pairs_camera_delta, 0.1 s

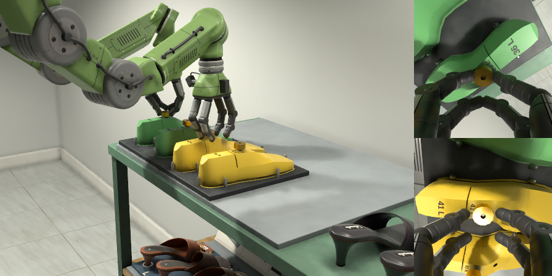R 17 -12 1304, 4 97 24, 73 -19 65, 33, tips 19 -24 147, 18 24 147, -18 24 147, -18 -24 147. L -115 -82 1525, 1 93 36, -99 -3 12, 19, tips 18 17 146, 18 -17 146, -18 -5 141, -18 6 141. Base. Camera 474, 0 -96 -29

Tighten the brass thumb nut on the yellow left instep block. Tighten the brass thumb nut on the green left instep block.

R: position x=+0 y=+0 z=+0 grip=-1 thumb thumb_x=+0 thumb_y=+0 thumb_z=+0 index index_x=+0 index_y=+0 index_z=+0 middle middle_x=+0 middle_y=+0 middle_z=-1 ring ring_x=+0 ring_y=+0 ring_z=+0 | L: position x=+5 y=+0 z=-2 rotation rx=+0.0 ry=+14.3 rz=+4.4 grip=-14 thumb thumb_x=+0 thumb_y=-25 thumb_z=-12 index index_x=+0 index_y=+34 index_z=-18 middle middle_x=+0 middle_y=+19 middle_z=-11 ring ring_x=+0 ring_y=-19 ring_z=-11 | base forward=+0 left=+0 turn_left=+0.0
